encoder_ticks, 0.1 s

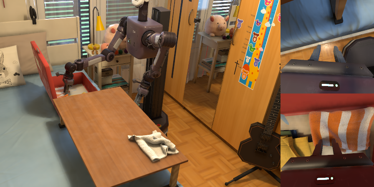R joints 33 -5 -16 58 -1 -78 18, 648 -90 611, 24 0 -97, 0 -100 0, 28. L joints -28 120 -50 143 20 -33 79, 252 340 668, 42 0 -91, -31 -94 -15, 40. Torso joints 565. Base. Camera 1144 1886 1751, -44 -75 -49, -88 48 6
2428,1987,1867,2705,2033,1161,2253,28,1725,3416,1478,3675,2272,1668,2942,40,565,0,0,2048

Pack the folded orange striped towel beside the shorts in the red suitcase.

2428,1987,1867,2695,2033,1172,2253,28,1725,3416,1478,3675,2272,1668,2942,40,565,0,0,2048
